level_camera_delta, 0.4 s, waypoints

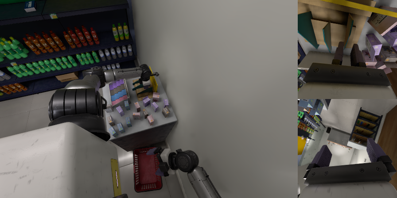R 29 654 16, -74 68 -1, 41 44 -80, 94. L -26 774 564, 0 100 0, 27 0 -96, 22. Base. Head 74 60. Camera 895, 0 87 50, 100 0 0

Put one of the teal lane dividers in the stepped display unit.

R500500500 L500512502500500500500 B500500500
